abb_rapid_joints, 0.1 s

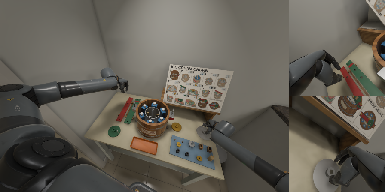R joints 40 50 -68 78 26 -42 68, 657 -262 61, 0 0 -100, 100 -9 0, 44, tips 17 16 124, 26 77 125, 6 77 125, -13 40 66. L joints 35 87 -50 105 62 -42 41, 612 411 261, 1 -1 -100, -100 -2 -1, 4, tips 16 -32 124, 25 -61 125, 6 -44 75, -13 -40 66. Torso joints 724. Base. Camera 127 33 745, 68 29 -67, 39 -92 0
T_ROB_R: MoveAbsJ [39.5,49.5,-67.7,78.5,26.0,-41.6,68.1], vmax, fine, tool0;
T_ROB_R: g_MoveTo 44.4;
T_ROB_R: Set_thumb [17.1,16.0,123.8];
T_ROB_R: Set_index [26.3,76.9,124.7];
T_ROB_R: Set_middle [5.6,77.1,124.5];
T_ROB_R: Set_ring [-13.1,39.9,66.4];
T_ROB_L: MoveAbsJ [35.4,87.2,-50.0,104.7,61.9,-42.0,41.2], vmax, fine, tool0;
T_ROB_L: g_MoveTo 3.8;
T_ROB_L: Set_thumb [16.4,-32.1,123.6];
T_ROB_L: Set_index [24.7,-60.8,124.9];
T_ROB_L: Set_middle [5.6,-44.0,74.6];
T_ROB_L: Set_ring [-13.1,-40.3,66.3];
Set_torso [724.2];
Set_base [0.0,0.0,0.0];

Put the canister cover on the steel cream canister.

T_ROB_R: MoveAbsJ [39.3,49.2,-67.6,78.2,25.5,-41.7,68.5], vmax, fine, tool0;
T_ROB_R: g_MoveTo 46.0;
T_ROB_R: Set_thumb [17.0,15.4,123.8];
T_ROB_R: Set_index [26.3,77.8,124.7];
T_ROB_R: Set_middle [5.6,78.3,124.5];
T_ROB_R: Set_ring [-13.1,39.9,66.5];
T_ROB_L: MoveAbsJ [35.3,87.1,-50.0,104.6,61.8,-42.0,41.2], vmax, fine, tool0;
T_ROB_L: g_MoveTo 4.2;
T_ROB_L: Set_thumb [16.5,-32.0,123.7];
T_ROB_L: Set_index [24.4,-61.5,125.2];
T_ROB_L: Set_middle [5.6,-44.1,74.7];
T_ROB_L: Set_ring [-13.3,-40.2,65.9];
